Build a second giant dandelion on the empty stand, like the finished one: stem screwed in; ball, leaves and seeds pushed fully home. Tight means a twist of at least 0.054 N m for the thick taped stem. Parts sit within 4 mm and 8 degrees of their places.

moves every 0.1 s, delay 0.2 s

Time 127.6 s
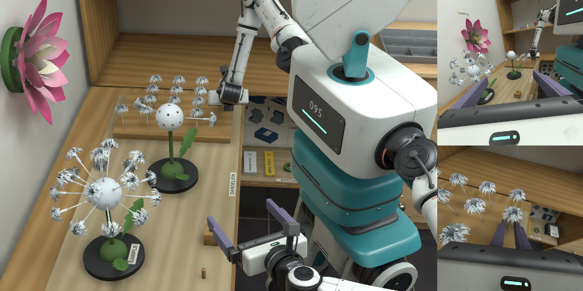C536 R507776681494563577600500508022e531665653 L513715478461517591592500539128e609693394

hold
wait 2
R500493500
R500484500
R499473500500501500500
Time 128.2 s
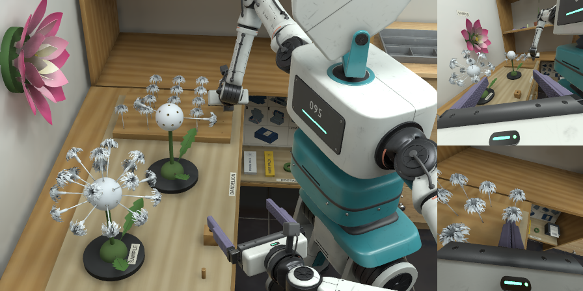C536 R507776681494563577600500508001e531665653 L513715478461517591592500539128e609693394

R498468500500502499500
R494473500499506494500e514488500
R491483497496511489500
R493494489488515486500
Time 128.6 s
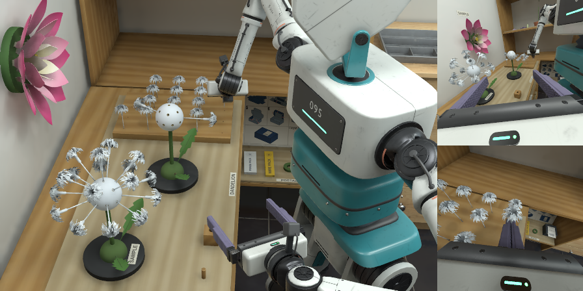C536 R507766681495563577600499507001e537657653 L513715478461517591592500539128e609693394

R497500479479516484500
R497498468471513486500
R494493460466510491500e512502503
R488488456463505497500
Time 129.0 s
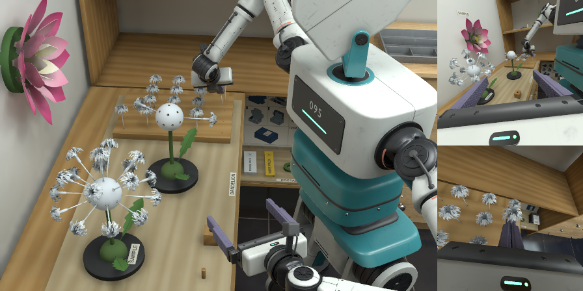C536 R504761678519572567598482491001e538658653 L512715478461517591592500539128e609693394

R481485454462501502500
R474480456463498506500
R468476457464496509500
R462474460465494513500
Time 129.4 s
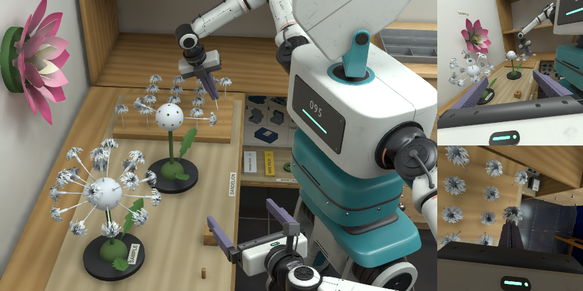C536 R499756658532594514595468496001e544659654 L513715478461517591592500539128e609693394

R458472464466492517500
R454470468468492520500
R452469471470492521500
R452474470474492523500
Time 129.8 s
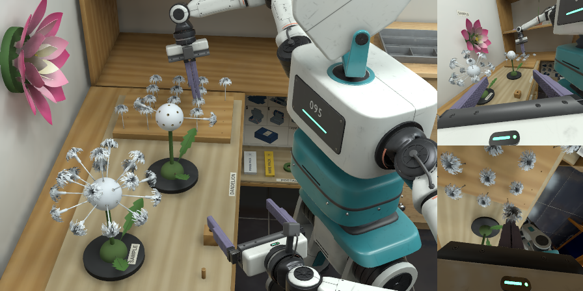C536 R482745641515593466598491517001e545664656 L513715478461517591592500539128e609693394

R456481468478493522500
R471494468485496515500
R488505471493499507500
R498507478498500503500
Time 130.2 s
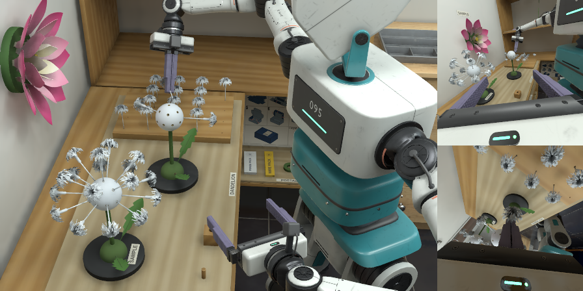C536 R462733628493573432592531525001e538671655 L513715478461517591592500539128e609693394

R502504485
R502502490
R503501493
R502500496
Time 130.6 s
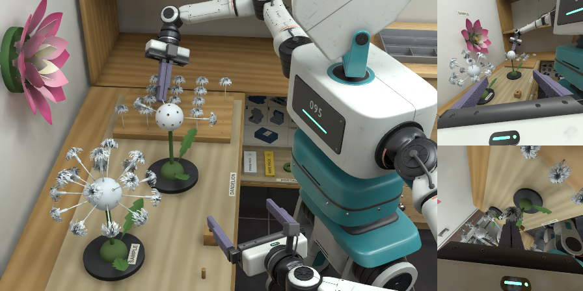C536 R459735618489568428589539524001e538672656 L513715477461517591592500539128e609693394

R501500498
hold
hold
R501500497
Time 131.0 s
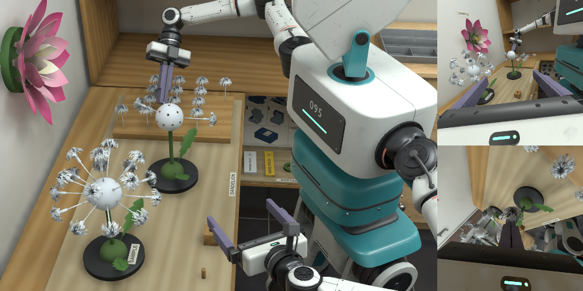C536 R459735616489568428589539523001e539672656 L513715478461517591592500539128e609693394

R502500494
R502499494
R502499494
R502500493
R502501491
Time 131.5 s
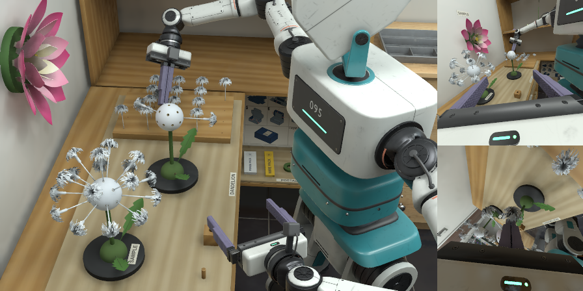C536 R460735614489568428589539523001e540672656 L513715478461517591592500539128e609693394

R502500492
R503500492
R502500495
hold
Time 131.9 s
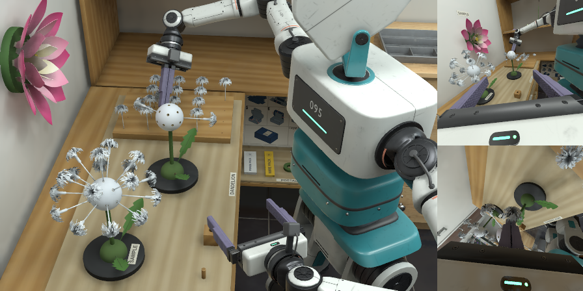C536 R461735610489568428589539523001e541671656 L513715478461517591592500539128e609693394

hold
R501500496
R501500495
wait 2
R502500495
R502500494
